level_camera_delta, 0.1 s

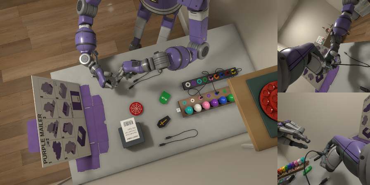R -99 1065 308, 94 30 -17, -7 -32 -95, 0, tips 18 36 106, 19 56 108, 7 45 63, -10 43 56. L -68 990 323, -43 84 -34, 90 37 -22, 13, tips 15 -27 124, 15 -66 125, 6 -44 74, -10 -40 66. Base. Camera 1181, 1 97 23, 100 -1 0

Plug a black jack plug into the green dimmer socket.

R506497501498499490501t500505497i500495497m500500499r500500500 L494510497500500500501t500500500i501500500m500500500r500501500 B500500500
